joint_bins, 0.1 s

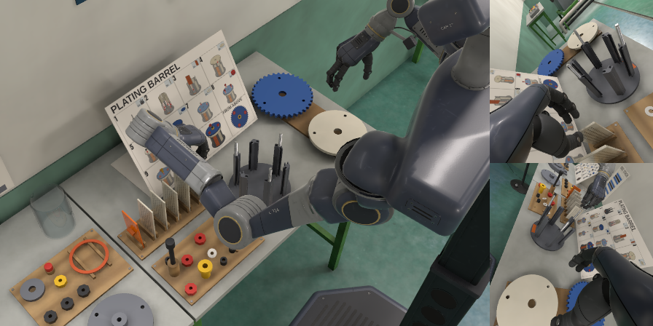R joints 90 45 -72 111 80 -95 -49, 364 -278 235, 0 0 -100, 47 88 0, 84, tips 15 -3 124, 24 96 125, 6 96 125, -10 40 66, -21 39 60. L joints 19 50 -30 52 60 -97 -87, 554 148 153, 0 0 -100, 11 99 0, 20, tips 15 -29 124, 24 -64 125, 6 -64 125, -10 -41 66, -21 -39 60. Torso joints 718. Base. Camera -102 819 1331, 37 -50 -78, -79 -61 2

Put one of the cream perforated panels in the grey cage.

128 128 128 128 128 128 128 222 128 128 128 128 128 128 128 128 128 128 128 128 128 128 128 127 127 128 124 127 131 125 52 128 128 128 128 128 128 128 128 128 128 128 128 128 128 128 128 128 128 128
